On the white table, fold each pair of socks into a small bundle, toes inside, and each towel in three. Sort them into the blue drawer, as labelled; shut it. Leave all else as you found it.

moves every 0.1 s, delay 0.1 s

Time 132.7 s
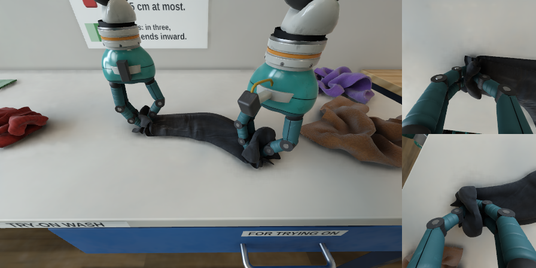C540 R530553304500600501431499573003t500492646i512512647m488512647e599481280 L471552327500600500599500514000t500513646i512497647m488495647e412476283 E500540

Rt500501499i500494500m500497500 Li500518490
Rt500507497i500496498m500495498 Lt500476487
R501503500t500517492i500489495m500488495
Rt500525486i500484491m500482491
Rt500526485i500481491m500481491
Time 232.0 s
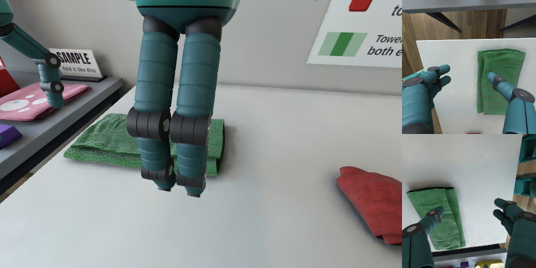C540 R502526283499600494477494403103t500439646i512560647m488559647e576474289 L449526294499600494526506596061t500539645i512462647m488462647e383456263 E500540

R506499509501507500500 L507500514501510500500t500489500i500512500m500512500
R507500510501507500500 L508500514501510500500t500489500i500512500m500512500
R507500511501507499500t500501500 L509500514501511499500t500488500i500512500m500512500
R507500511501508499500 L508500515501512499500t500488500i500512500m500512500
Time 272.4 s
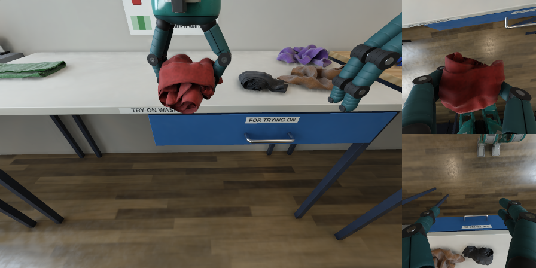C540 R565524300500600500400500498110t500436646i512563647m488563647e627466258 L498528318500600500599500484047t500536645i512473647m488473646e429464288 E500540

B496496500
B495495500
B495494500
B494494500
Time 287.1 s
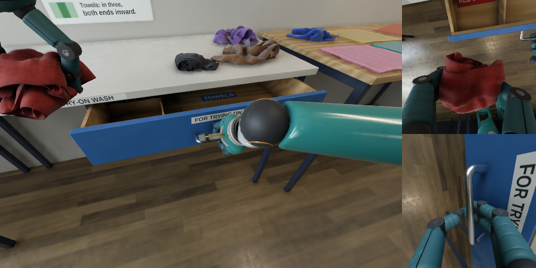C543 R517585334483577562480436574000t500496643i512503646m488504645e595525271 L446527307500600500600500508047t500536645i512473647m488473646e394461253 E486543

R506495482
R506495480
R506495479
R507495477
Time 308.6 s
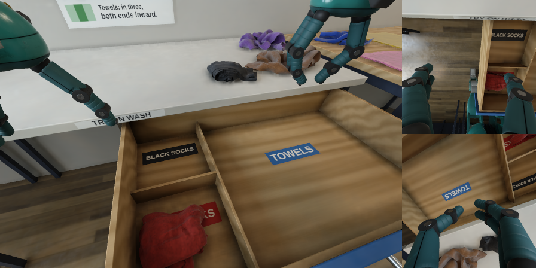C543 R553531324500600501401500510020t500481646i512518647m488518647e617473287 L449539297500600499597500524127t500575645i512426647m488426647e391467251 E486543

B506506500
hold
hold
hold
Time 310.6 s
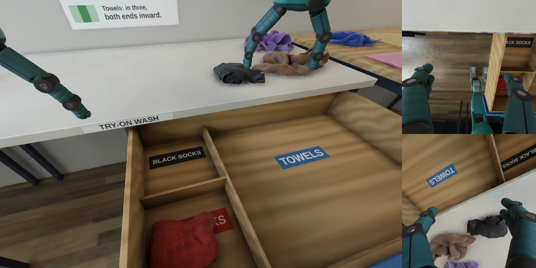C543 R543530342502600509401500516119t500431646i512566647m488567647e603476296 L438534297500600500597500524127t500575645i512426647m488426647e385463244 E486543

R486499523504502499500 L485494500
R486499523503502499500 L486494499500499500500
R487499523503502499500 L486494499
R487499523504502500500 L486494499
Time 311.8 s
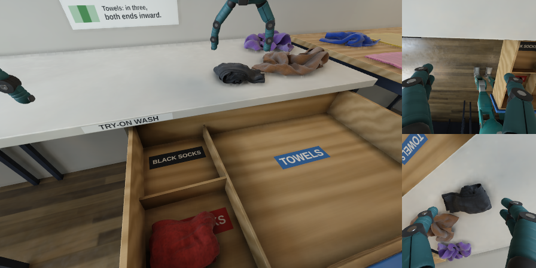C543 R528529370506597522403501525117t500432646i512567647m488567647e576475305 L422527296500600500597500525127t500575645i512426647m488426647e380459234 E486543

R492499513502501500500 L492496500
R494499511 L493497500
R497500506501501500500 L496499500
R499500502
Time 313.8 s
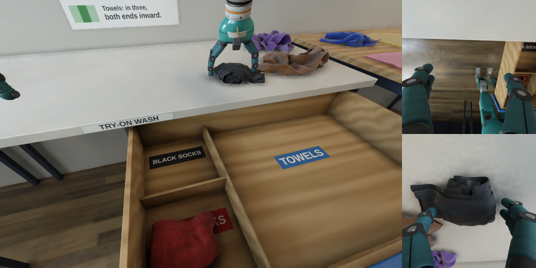C543 R528550380507596526400505508117t500432646i512567647m488567647e564483304 L419526296500600500597500525127t500575645i512426647m488426647e379458233 E486543

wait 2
Rt500508500i500491500m500492500
Rt500512500i500488500m500488500
Ri500488500m500488500
Rt500507500i500488500m500488500
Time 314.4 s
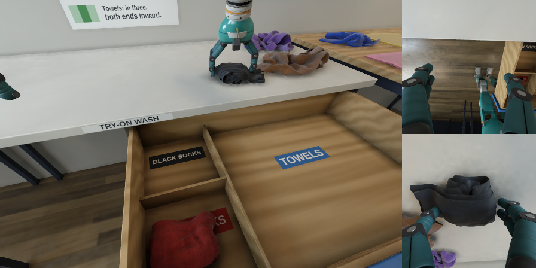C543 R528550380507596526400505508097t500442646i512556647m488557647e564483304 L419526296500600500597500525127t500575645i512426647m488426647e379458233 E486543

Rt500505500i500488500m500488500
Rt500504500i500488500m500488500
Rt500506499i500488500m500488500
Rt500508499i500488500m500488500
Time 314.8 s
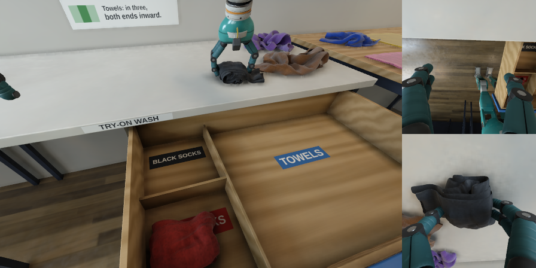C543 R528550380507596526400505508079t500447646i512543647m488543647e565483304 L419526296500600500597500525127t500575645i512426647m488426647e379458233 E486543

Rt500509500i500488500m500488500
Rt500510500i500495500m500495500
Rt500510500i500495500m500495500
Rt500510500m500496500
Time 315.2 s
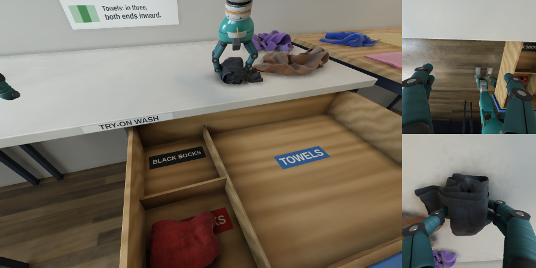C543 R528550380507596526400505508059t500458645i512534647m488534647e565483304 L419526296500600500597500525127t500575645i512426647m488426647e379458233 E486543

Rt500503500i500496500
Rt500513498i500488498m500488498
Rt500522494i500480495m500481495
Rt500524494i500480495m500480495
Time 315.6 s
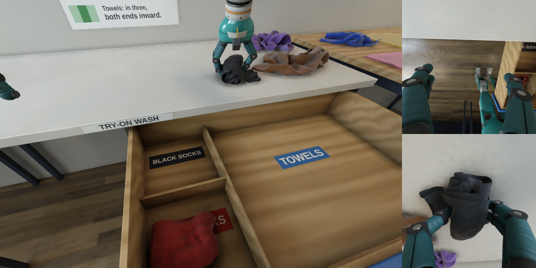C543 R528550380507596526400505508037t500470644i512524645m488524645e565483304 L419526296500600500597500525127t500575645i512426647m488426647e379458233 E486543

Rt500515496i500486497m500487497
Rt500505500i500493500m500494500
Rt500501501i500496501m500498501
R500501500t500500502i500498501m500499502
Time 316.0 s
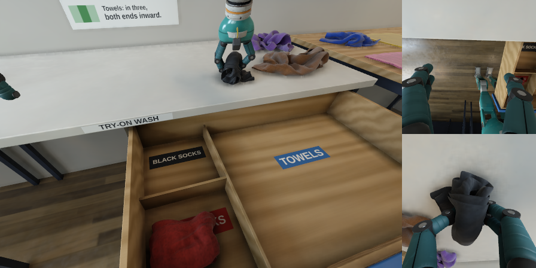C543 R528549380507596526400505508022t500477643i512517645m488515644e565483304 L419526296500600500597500525127t500575645i512426647m488426647e379458233 E486543

Rt500500501m500500501
Rt500500501m500500501
Ri500498500
R500501499500499501500t500501500i500499500
Rt500501500m500500501
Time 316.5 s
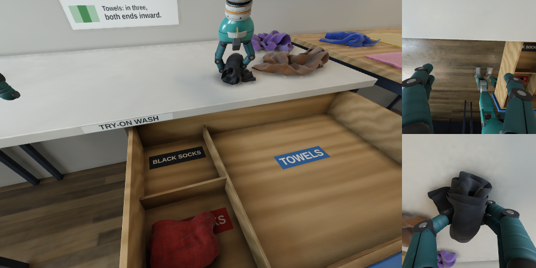C543 R528550380507596526400505507026t500474645i512517646m488517646e565484304 L419526296500600500597500525127t500575645i512426647m488426647e379458233 E486543

R500501500499500500500t500501500i500499500
Rt500500499
R499501500500500500500t500501500
hold
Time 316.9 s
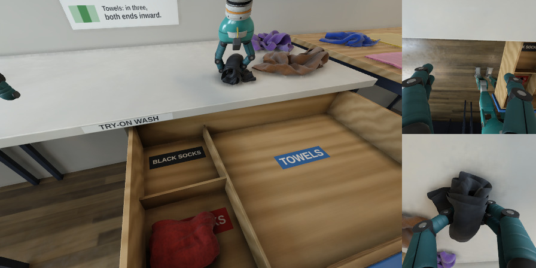C543 R527550380507596526400505507027t500473645i512518646m488517647e565484304 L419526296500600500597500525127t500575645i512426647m488426647e379458233 E486543

Rt500501500i500499500
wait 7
Rt500501500
hold
hold
hold
hold
R500494500
R500487499
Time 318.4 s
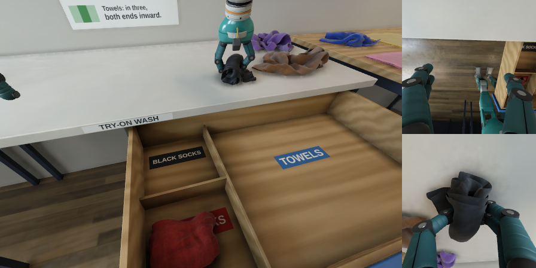C543 R527550380507596526400505507028t500472645i512518646m488517647e565483304 L419526296500600500597500525127t500575645i512426647m488426647e379458233 E486543

R500481497i500499500e509488503
R500479495
R499479493500499501500
R497480490500498503500
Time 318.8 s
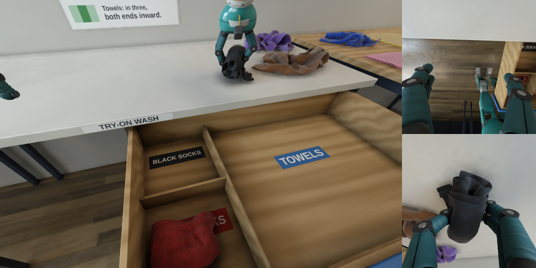C543 R527540378506596526400504506028t500472646i512518646m488517647e570479305 L419526296500600500597500525127t500575645i512426647m488426647e379458233 E486543

R495481487500497504500
R494483484500496505500
R492485482499496505500
R491488481499496504500
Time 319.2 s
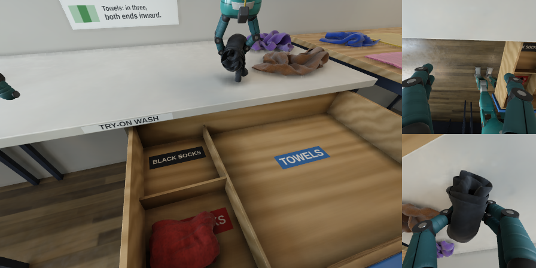C543 R524533371498597526400497501028t500472646i512518647m488517647e578477304 L419526296500600500597500525127t500575645i512426647m488426647e379458233 E486543

R491491483500497503500
R493494486500498503500
R496497491
hold
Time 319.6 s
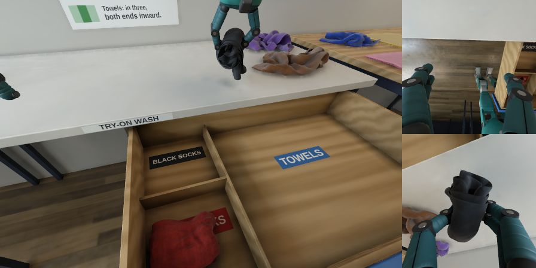C543 R521530366493596526400493498028t500472646i512518647m488517647e583477303 L419526296500600500597500525127t500575645i512426647m488426647e379458233 E486543

hold
hold
hold
hold
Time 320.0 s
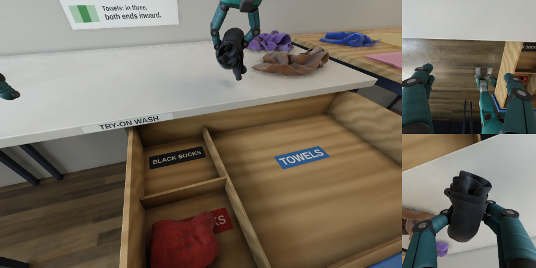C543 R521530365493596526400493498028t500472646i512518647m488517647e583477303 L419526296500600500597500525127t500575645i512426647m488426647e379458233 E486543

hold
hold
hold
hold
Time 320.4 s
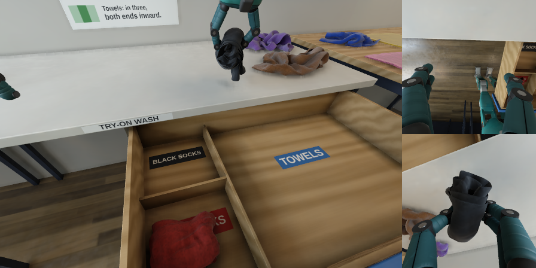C543 R521530365493596526400493498028t500472646i512518647m488517647e583477303 L419526296500600500597500525127t500575645i512426647m488426647e379458233 E486543

hold
hold
hold
hold
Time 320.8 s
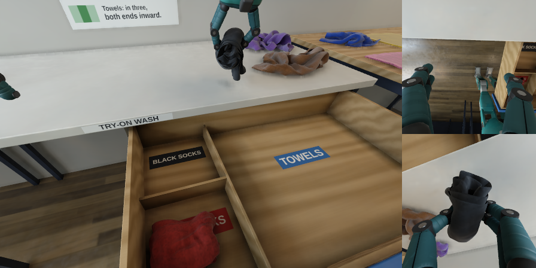C543 R521530365493596526400493498028t500472646i512518647m488517647e583477303 L419526296500600500597500525127t500575645i512426647m488426647e379458233 E486543

hold
hold
hold
hold
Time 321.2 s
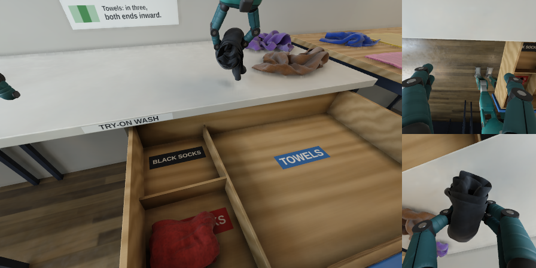C543 R521530365493596526400493498028t500472646i512518647m488517647e583477303 L419526296500600500597500525127t500575645i512426647m488426647e379458233 E486543

hold
hold
R496500492500498501500
R491500485500497502500
R489500481500497503500
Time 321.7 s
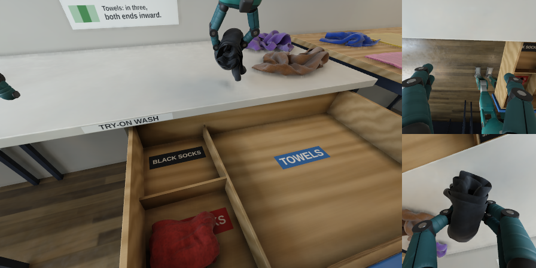C543 R519530362491596525400492495028t500472646i512518646m488517647e584478303 L419526296500600500597500525127t500575645i512426647m488426647e379458233 E486543

R489500480500497503500
R489501479499497503500
R488501478499496504500
R486501476500496504500
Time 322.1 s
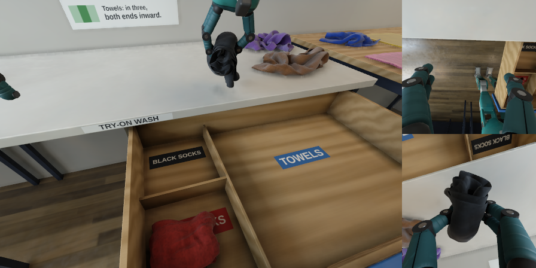C543 R514530353485596524401487490028t500472646i512518646m488517647e587480302 L419526296500600500597500525127t500575645i512426647m488426647e379458233 E486543

R485502474500496504500
R483502472499495504500
R482502471499495505500
R481503468499495505500e501505498
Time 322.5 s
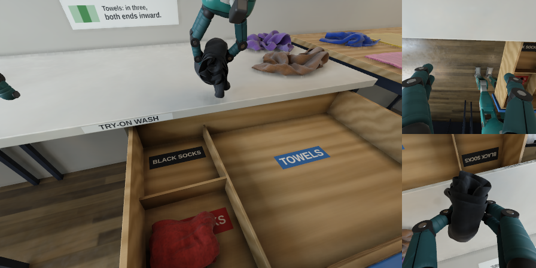C543 R505531339476594522404480483028t500472646i512518646m488517647e589483301 L419526296500600500597500525127t500575645i512426647m488426647e379458233 E486543

R480505465498495504500e499505499
R479507463498495503500
R478510462498495503500
R479512465498495504500
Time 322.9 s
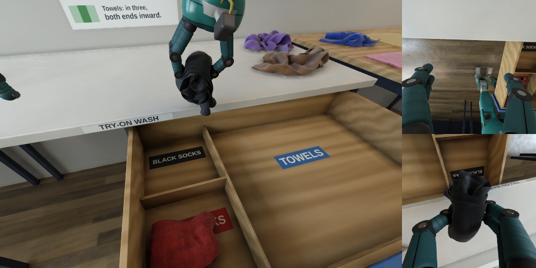C543 R497534325471594519406475477028t500472646i512518646m488517647e587486300 L419526296500600500597500525127t500575645i512426647m488426647e379458233 E486543

R479514469497495504500
R480517476497495504500
R480519483498496504500
R481524489498497505500
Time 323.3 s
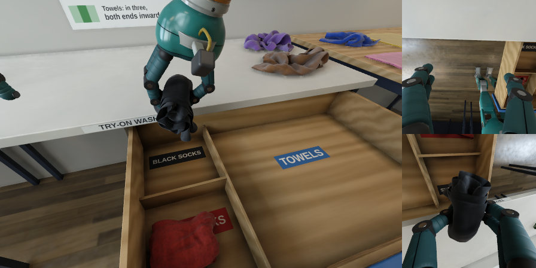C543 R487543313463592513410468471028t500473646i512518646m488517647e583493299 L419526296500600500597500525127t500575645i512426647m488426647e379458233 E486543

R483529492498497505500
R486532494498497505500
R489532496498498504500
R493530498499498504500
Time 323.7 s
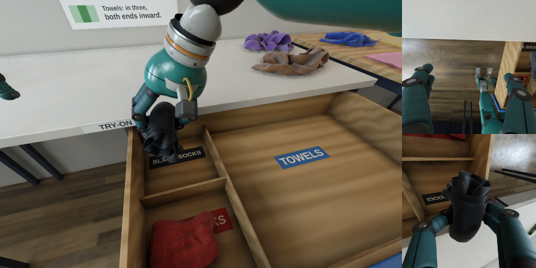C543 R482555311458590509413462469028t500473646i512518646m488517647e580502295 L419526296500600500597500525127t500575645i512426647m488426647e379458233 E486543

R495527498
R497525499500499502500
R498522499
R499521500499500501500
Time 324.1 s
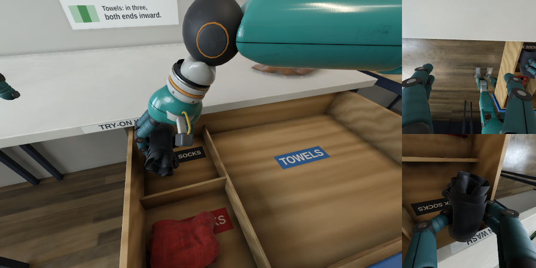C543 R480566310455589507415459468028t500473646i512518646m488517647e579508292 L419526296500600500597500525127t500575645i512426647m488426647e379458233 E486543

R499520500
R500512500
hold
R500500500
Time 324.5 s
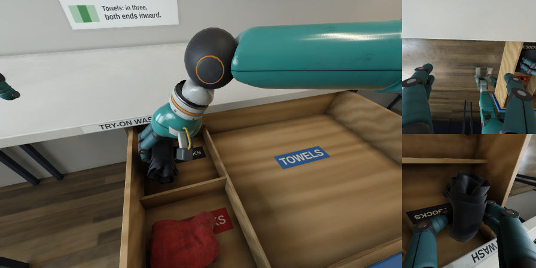C543 R480571310454589507415458468028t500473646i512518646m488517647e578510291 L419526296500600500597500525127t500575645i512426647m488426647e379458233 E486543

hold
hold
hold
hold
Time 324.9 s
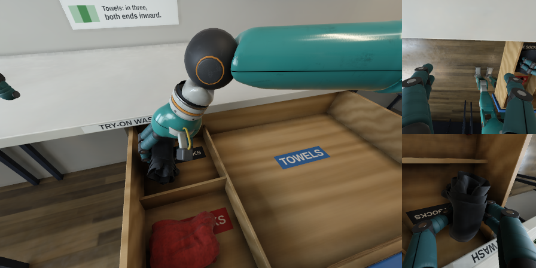C543 R480571310454589507415459468028t500473646i512518646m488517647e578510291 L419526296500600500597500525127t500575645i512426647m488426647e379458233 E486543

hold
hold
R499503501501500500500
R499507501501501500500
R499509500
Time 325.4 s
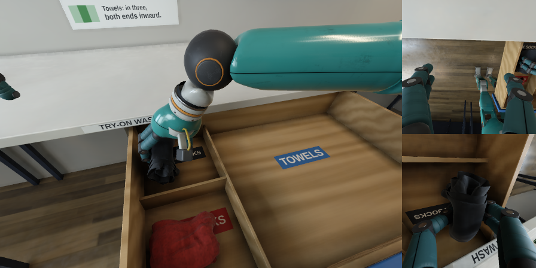C543 R479573310454589508415459468028t500473646i512518646m488517647e578511290 L419526296500600500597500525127t500575645i512426647m488426647e379458233 E486543

R500508501
R504507502
R508507503501501499500
R512507504501501498500
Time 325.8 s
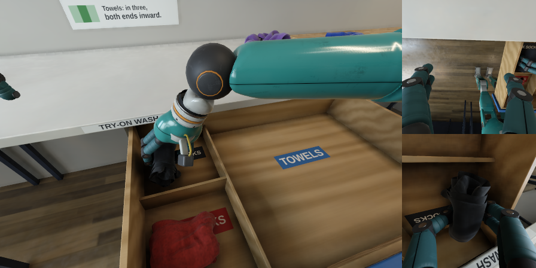C543 R481576311455589509414459469028t500473646i512518646m488517647e579512289 L419526296500600500597500525127t500575645i512426647m488426647e379458233 E486543

R513507504501500497500
R513507504501501496500
R512508504501501495500
R510508503501501494500
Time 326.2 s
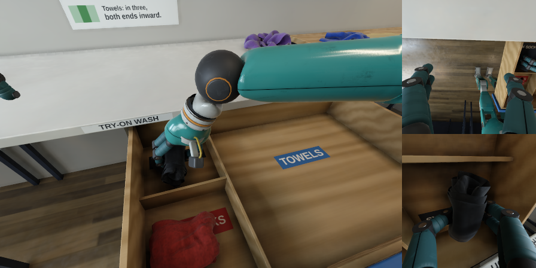C543 R487579313460591510412465469028t500473646i512518646m488517647e581512289 L419526296500600500597500525127t500575645i512426647m488426647e379458233 E486543

R509508503502502493500
R507508502502502493500
R506507502502501493500
R505506502501501494500
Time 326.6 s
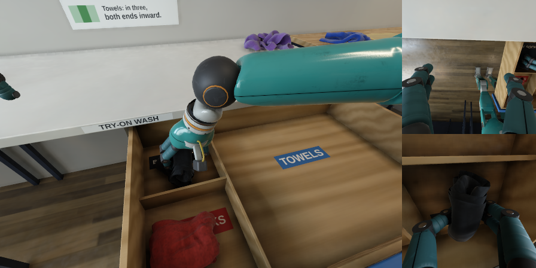C543 R491583314471595514408476470028t500473646i512518646m488517647e579512290 L419526296500600500597500525127t500575645i512426647m488426647e379458233 E486543

R504506502501501495500
R502504501501501497500
R501502500
hold
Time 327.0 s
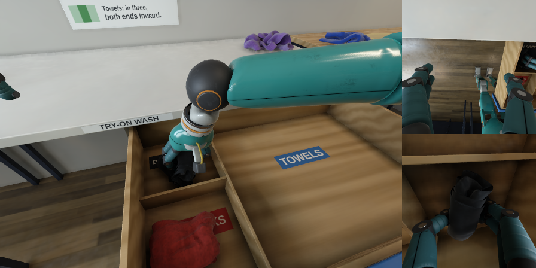C543 R492584315474595515406479471028t500473646i512518646m488517647e577512290 L419526296500600500597500525127t500575645i512426647m488426647e379458233 E486543

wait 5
R500500500500500499500
Rt500498500i500503501m500504500
R499501500500500498500t500487501i500517502m500518501
R499501500501501497500t500477500i500529501m500531500
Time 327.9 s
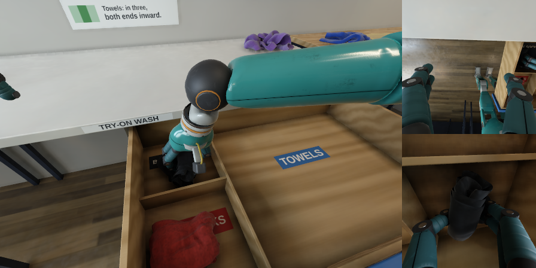C543 R492584315475596515406480471030t500472646i512519647m488519647e576511290 L419526296500600500597500525127t500575645i512426647m488426647e379458233 E486543

R499500500501501497500t500476499i500531499m500532499
R499499500501501497500t500484499i500527497m500523498
R499499500501501496500i500513498m500511499
R499499500501500496500i500504499
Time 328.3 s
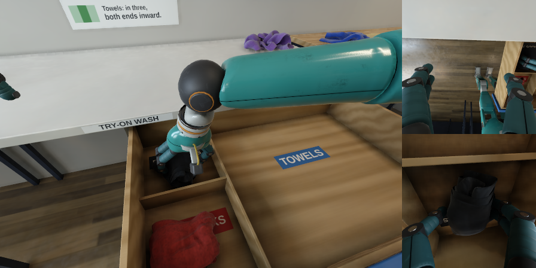C543 R491584314480597516405485473087t500448645i512552647m488551647e573511291 L419526296500600500597500525127t500575645i512426647m488426647e379458233 E486543

R499499500501500496500
R499500499501501496500
R499500499501501496500
R499500500501501496500
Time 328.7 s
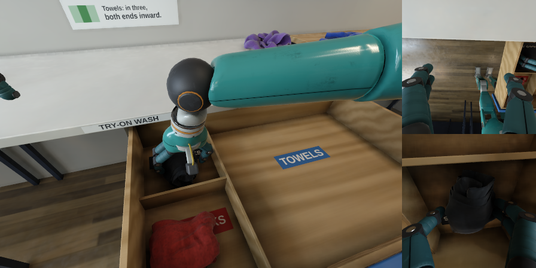C543 R491584314486597518404491473090t500446645i512553646m488553647e570511292 L419526296500600500597500525127t500575645i512426647m488426647e379458233 E486543

R499500500500501497500
R500500500500500497500
R500500500501500498500
hold
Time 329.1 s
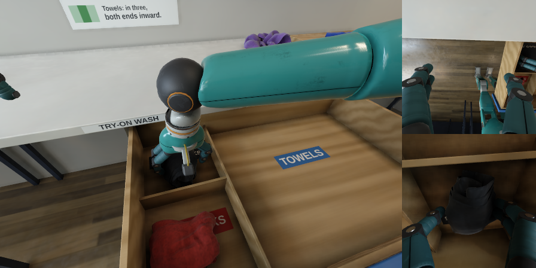C543 R491584314491598519404496474090t500446645i512553646m488553647e567510292 L419526296500600500597500525127t500575645i512426647m488426647e379458233 E486543

R499500500500500499500
hold
R500500500
hold
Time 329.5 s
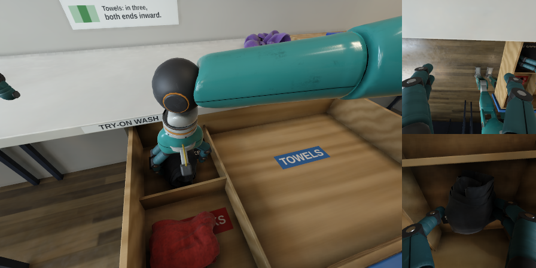C543 R491584314492598519404497474090t500446645i512553646m488553647e567510292 L419526296500600500597500525127t500575645i512426647m488426647e379458233 E486543

hold
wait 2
R500493499
R500486499
R500482499500501499500
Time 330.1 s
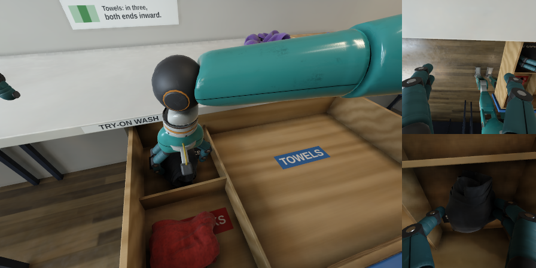C543 R491581314492598519404497474090t500446645i512553646m488553647e567509293 L419526296500600500597500525127t500575645i512426647m488426647e379458233 E486543

R501480498
R501477497501501498500
R501475497
R502472496500500499500
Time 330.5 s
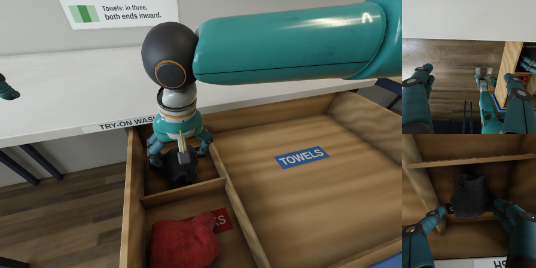C543 R491570313494598520403500475090t500446645i512553646m488553647e568505295 L419526296500600500597500525127t500575645i512426647m488426647e379458233 E486543

R504472496498500499500
R506473496
R507474496e507485507
R507477497499500500500
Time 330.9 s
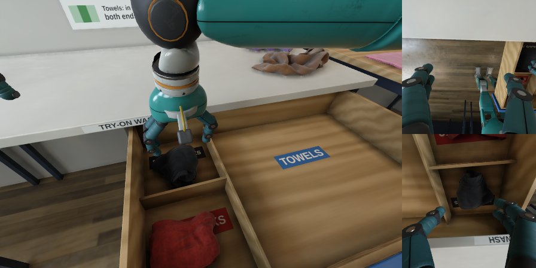C543 R494559311495598519403500475090t500446645i512553646m488553647e570500298 L419526296500600500597500525127t500575645i512426647m488426647e379458233 E486543

R507480498498500500500
R507483497
R505485497
R503492499500500499500
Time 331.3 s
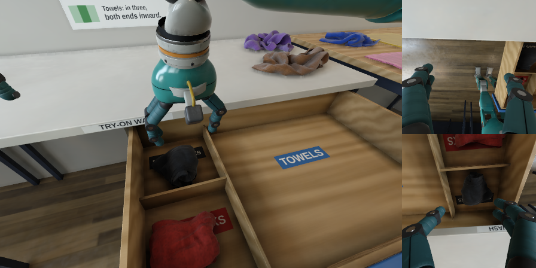C543 R496552310495598517403499475090t500446645i512553646m488553647e573496299 L419526296500600500597500525127t500575645i512426647m488426647e379458233 E486543

R501497500
hold
hold
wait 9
R501496501499496500500t500501500i500498500m500498500 L503500502500496500500t500495500i500504500m500504500
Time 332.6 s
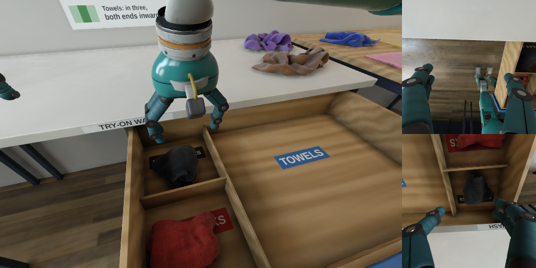C543 R496551310496598517403500475090t500446645i512553646m488553647e573496300 L419526296500600500597500525127t500575645i512426647m488426647e379458233 E486543

R503491501499492500500 L506500503500492500500t500488500i500512500m500512500
R504489502499490499500t500501500 L507499504501491500500t500488500
R503489502498490499500 L507499504501490500500t500490499i500510499m500510499
R503488503498490499500 L508500504500490500500t500492500i500510500m500510500
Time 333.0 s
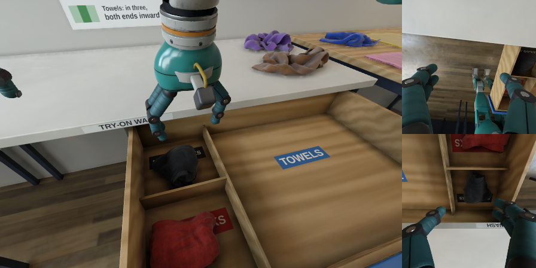C543 R498547310495599515407500464087t500447645i512552646m488552647e575492301 L421526297500600500593500536110t500564646i512438647m488437647e380458235 E486543

R503487504498489499500 L508500504500489500500t500494500i500510500m500511500
R504488503498488499500 L509500505500488500500t500495500i500505500m500505500
R504487504498487499500 L510499505500487500500t500494500i500504500m500504500
R504487504498486499500 L511499505500486500500t500502501m500502500
